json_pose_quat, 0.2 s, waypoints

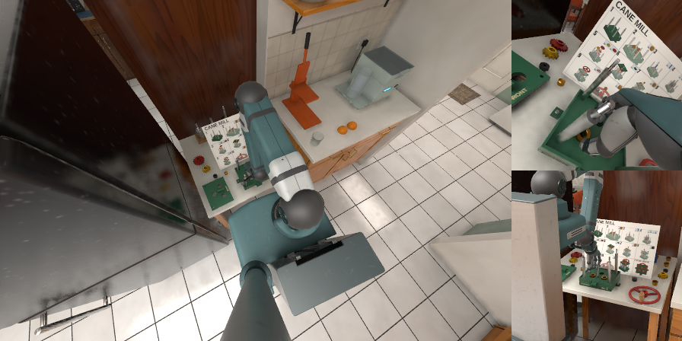R 409 38 84, -5 5 -100, 100 -1 -5, 44, tips 15 17 124, 24 77 126, 6 76 125. Base. Camera -1 151 1006, 41 -15 -90, -35 -94 0
{"arm": {"position": [0.409, 0.038, 0.084], "rotation": [0.034, -0.712, -0.701, 0.000], "gripper": 0.044, "thumb": [0.015, 0.017, 0.124], "index": [0.024, 0.077, 0.126], "middle": [0.006, 0.076, 0.125]}, "base": [0.000, 0.000, 0.000]}

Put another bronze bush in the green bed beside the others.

{"arm": {"position": [0.410, 0.032, 0.135], "rotation": [0.034, -0.718, -0.695, -0.001], "thumb": [0.015, 0.018, 0.124]}}
